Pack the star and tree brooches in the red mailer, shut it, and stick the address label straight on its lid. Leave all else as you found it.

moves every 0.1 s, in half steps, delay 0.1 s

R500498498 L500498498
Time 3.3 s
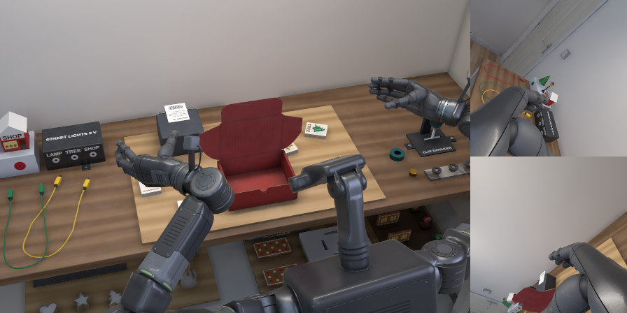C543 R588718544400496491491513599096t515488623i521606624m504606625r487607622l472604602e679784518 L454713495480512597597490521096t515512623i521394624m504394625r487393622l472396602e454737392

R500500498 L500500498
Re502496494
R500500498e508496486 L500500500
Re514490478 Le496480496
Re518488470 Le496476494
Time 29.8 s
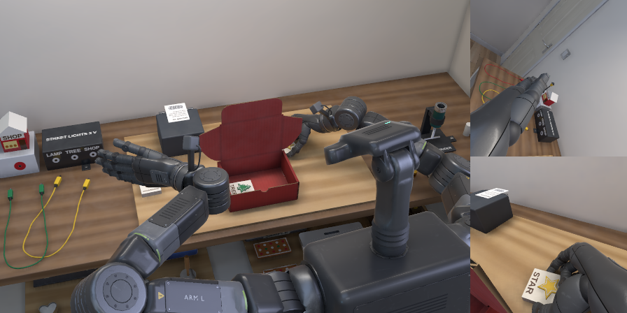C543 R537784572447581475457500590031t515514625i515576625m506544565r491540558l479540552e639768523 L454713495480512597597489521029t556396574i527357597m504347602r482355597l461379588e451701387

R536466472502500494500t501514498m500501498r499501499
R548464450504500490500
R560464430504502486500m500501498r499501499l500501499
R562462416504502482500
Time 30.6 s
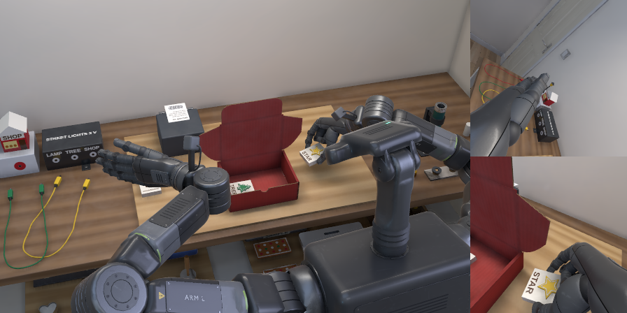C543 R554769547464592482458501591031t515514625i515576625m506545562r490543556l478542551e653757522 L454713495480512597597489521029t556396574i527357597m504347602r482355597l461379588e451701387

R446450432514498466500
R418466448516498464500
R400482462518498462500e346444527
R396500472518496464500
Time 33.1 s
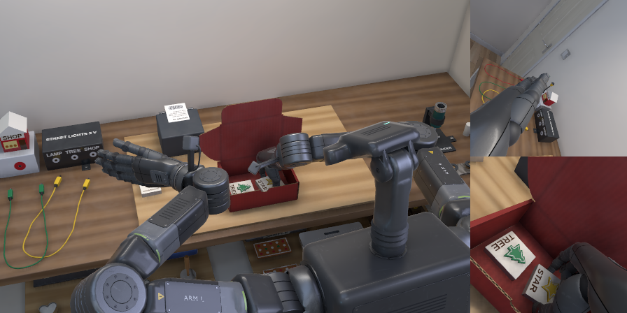C543 R523785535504600502456500590031t515514625i515576625m506545562r490543556l478542551e610746528 L454713495480512597597489521029t556396574i527357597m504347602r482355597l461379588e451701387

Rt500510499i502489499
Rt500504500i501496500
Rt500499500i500501500
Rt500499500i499501500
Rt500498500i499502500
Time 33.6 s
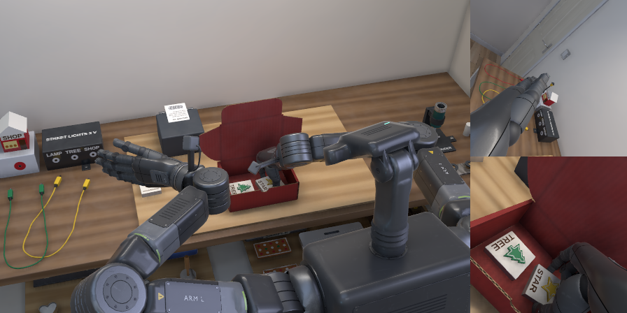C543 R523785535504600502456500590034t515512625i515578626m506545562r490543556l478542551e610746528 L454713495480512597597489521029t556396574i527357597m504347602r482355597l461379588e451701387

Rt500498500i500502500
Rt500495500i500507500m500500502r500499501l500499501
Rt500497500i501507500m500499506r500499502
Rt500499500i501507500m500498507r500498506l501498505
Rm500499507r500499504l501499504
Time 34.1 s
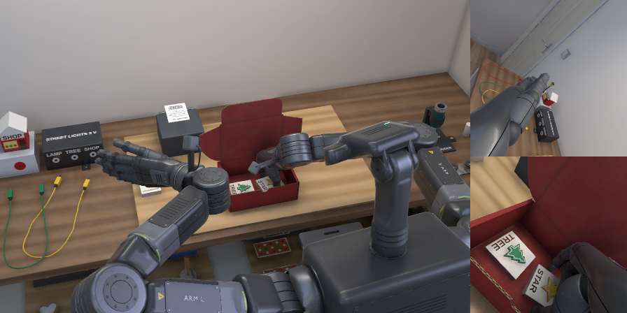C543 R523785535504600502456500590040t515509625i515584626m506543567r490542558l478540553e610746528 L454713495480512597597489521029t556396574i527357597m504347602r482355597l461379588e451701387

Rt500501500m500500506r500499507l501498504
R502496498l500500504
R502490498m500500503r500499504l500500504
R502476496i500499500
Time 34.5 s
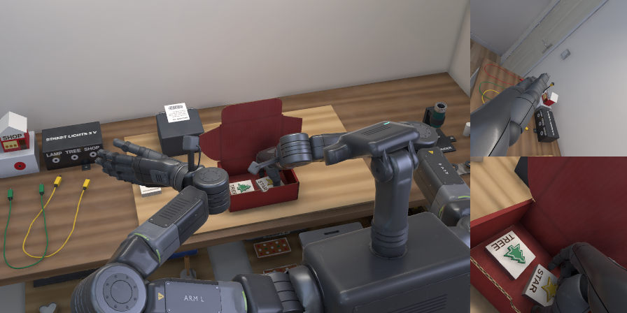C543 R523784535505600502456500590040t515510625i515586626m506543573r490540565l478539558e610746528 L454713495480512597597489521029t556396574i527357597m504347602r482355597l461379588e451701387

R502460496i500498500m500500501
R502442492i500497500
R504428492500500502500
R500424488496500510500
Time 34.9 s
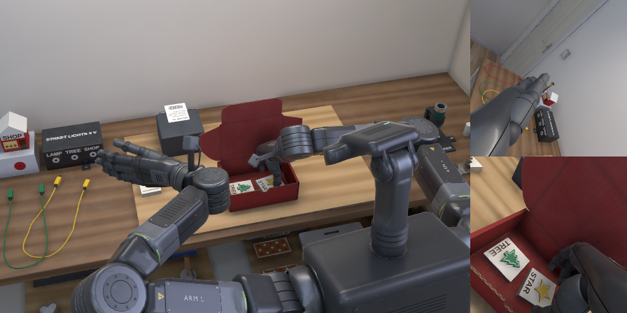C543 R523775534504600502456500590039t515510625i515584626m506543574r490540566l479539559e609740528 L454713495480512597597489521029t556396574i527357597m504347602r482355597l461379588e451701387

R496430484490500518500e506488500
R492442480486500528500
R490450478484500534500
R488458478482500538500
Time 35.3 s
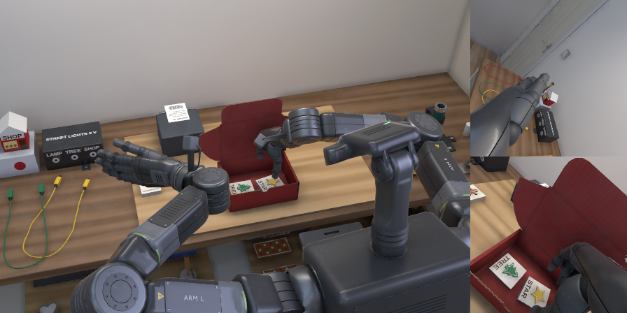C543 R521763531488599494456500590039t515510625i515583626m506543574r490540566l479539559e612740528 L454713495480512597597489521029t556396574i527357597m504347602r482355597l461379588e451701387

R488460478482500536500
R490468482484500530500
R494474486490500522500
R498486494494500512500
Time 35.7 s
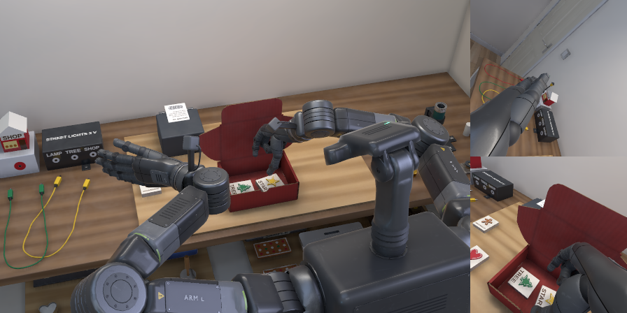C543 R517757527468593484456500590039t515510625i515583626m506543574r490540566l479539559e615743528 L454713495480512597597489521029t556396574i527357597m504347602r482355597l461379588e451701387

hold
R502498498
hold
hold
B497502500
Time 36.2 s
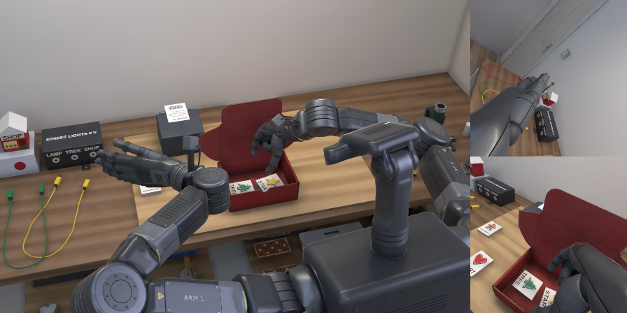C543 R517756527467593483456500590039t515510625i515583626m506543574r490540566l479539559e616744528 L454713495480512597597489521029t556396574i527357597m504347602r482355597l461379588e451701387

B490509500
B479520500
B469529500
B461536500
